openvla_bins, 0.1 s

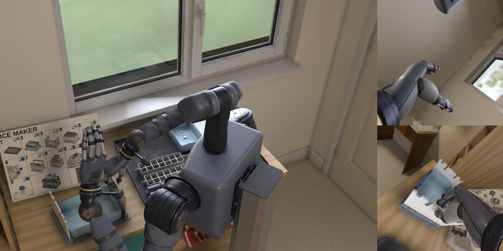R -299 238 1894, -9 75 65, -84 30 -46, 1, tips 14 38 124, 23 54 125, 6 54 126, -10 43 56, -22 42 51. L -302 37 1418, -35 -88 32, -52 46 72, 96, tips 15 12 123, 21 -106 124, 4 -106 125, -13 -107 122, -28 -104 102. Base. Camera 1532, 3 -77 -64

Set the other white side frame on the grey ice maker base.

128 130 129 127 128 128 0 128 128 128 128 128 128 128 128 128 128 128 128 128 128 128 128 128 128 128 128 128 255 128 128 128 128 128 128 128 128 128 128 128 128 128 128 128 128 128 128
